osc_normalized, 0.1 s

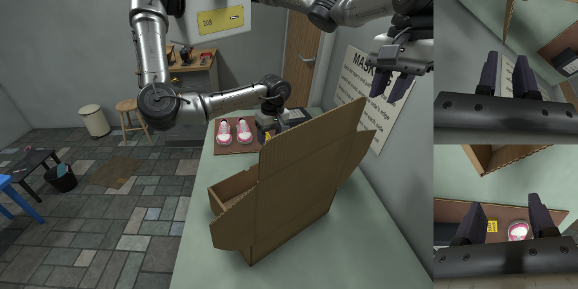R 414 -70 144, 1 0 -100, -31 -95 0, 58. L 665 -22 365, 0 0 -100, -99 10 0, 24. Base. Camera 796 -522 564, -68 42 -60, 58 81 -9

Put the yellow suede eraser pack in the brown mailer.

[-0.110, 0.096, -0.006, 0.010, 0.004, -0.034, -0.23, 0.000, 0.000, 0.000, 0.000, 0.000, 0.000, 0.50, 0.000, 0.000, 0.000]
